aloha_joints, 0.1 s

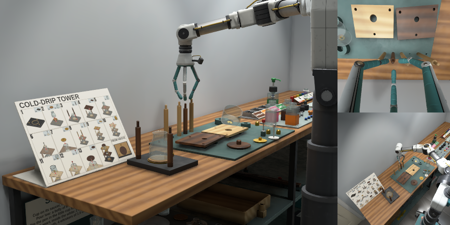R joints 84 42 -99 62 92 -76 -31, 684 -421 182, -1 1 -100, 64 77 0, 34, tips 0 -23 199, 20 12 199, -20 12 199. Torso joints 531. Base. Camera -185 1524 518, 43 -88 -19, -90 -44 0
[1.457, 0.740, -1.723, 1.075, 1.607, -1.332, -0.543, 0.19, 0.000, -0.023, 0.199, 0.020, 0.012, 0.199, -0.020, 0.012, 0.199, 0.531, 0.000, 0.000, 0.000]

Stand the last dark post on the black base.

[1.458, 0.743, -1.730, 1.074, 1.606, -1.324, -0.546, 0.19, 0.000, -0.023, 0.199, 0.020, 0.012, 0.199, -0.020, 0.012, 0.199, 0.530, 0.000, 0.000, 0.000]
